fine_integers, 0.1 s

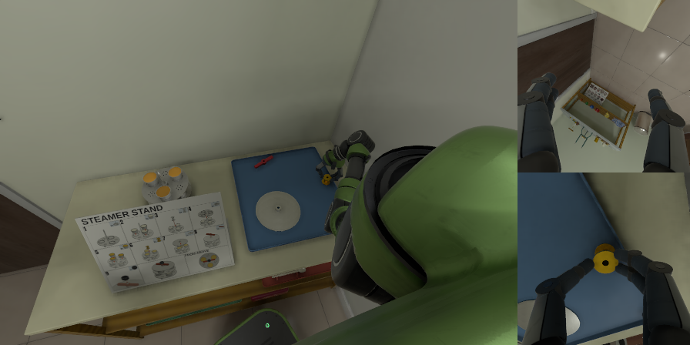R 442 -640 47, 0 0 -100, -73 -68 0, 28, tips 0 -22 145, 12 23 147, -12 23 146. L 531 582 150, 49 31 -81, -87 19 -46, 126, tips 0 75 145, 12 -74 147, -12 -74 147. Base. Head -33 51. Camera 97 -42 849, 52 -34 -78, -54 -84 0
44234,-63990,4672,28754,-12537,15,2817,0,-2235,14490,1152,2254,14666,-1151,2330,14640,53067,58214,14959,-16825,18845,-1412,12610,0,7518,14543,1151,-7409,14653,-1152,-7409,14653,0,0,0,-5762,8979

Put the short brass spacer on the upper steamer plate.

44240,-63986,4723,28753,-12537,12,1317,0,-1299,14173,1152,1434,14413,-1151,1446,14422,53060,58201,14976,-16822,18837,-1420,12610,0,7519,14542,1151,-7410,14652,-1152,-7410,14652,-7,-10,0,-5789,8977
